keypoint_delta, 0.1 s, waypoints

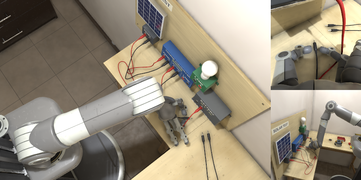R 233 1376 295, 75 62 -22, -16 -16 -97, 21, tips 0 -24 158, 30 125 157, 0 21 160, -30 125 157. Base. Camera 1388, 0 95 30, 100 0 0

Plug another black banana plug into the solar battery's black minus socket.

R501503494500498499505502517t500505500i500500500m500495500 B500500500
